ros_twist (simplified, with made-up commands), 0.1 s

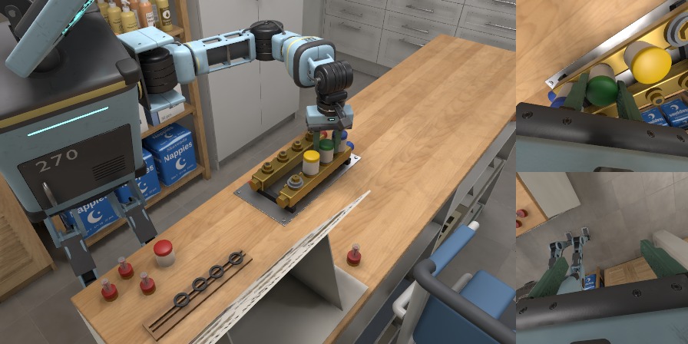R 307 -394 345, 0 0 -100, 0 -100 0, 110. L 398 544 108, 0 0 -100, -56 -83 0, 41. Base. Camera 989 -93 763, -62 43 -65, 59 80 -3

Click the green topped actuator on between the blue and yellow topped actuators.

right_twist: {linear: {x: 0.000, y: 0.000, z: 0.000}, angular: {x: 0.00, y: 0.00, z: 0.00}}
right_gripper: {position: 0.110}
left_twist: {linear: {x: 0.002, y: -0.001, z: -0.038}, angular: {x: 0.00, y: 0.00, z: 0.00}}
left_gripper: {position: 0.031}
cmd_vel: {linear: {x: 0.000, y: 0.000}, angular: {z: 0.00}}
